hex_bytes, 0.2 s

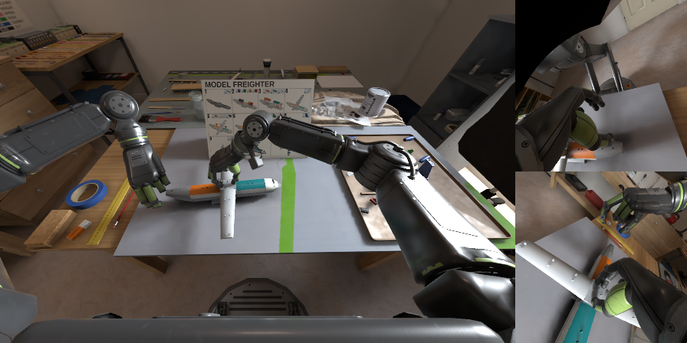R -100 443 337, 0 100 0, -99 0 -13, 24, tips 15 26 124, 24 65 125, 6 66 125, -10 40 66, -22 39 59. L -285 400 265, -1 100 0, -43 0 90, 55, tips 15 -11 124, 23 -82 125, 6 -82 125, -10 -41 66, -22 -39 60. Base. Head 0 49. Camera 536, 0 76 65, 100 0 0

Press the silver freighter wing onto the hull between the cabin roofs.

809808828800800800BD88008008008008008008008008008008008008008008008017FB7FD8008008006B3800800800800800800800800800800800800800800800800800800800800
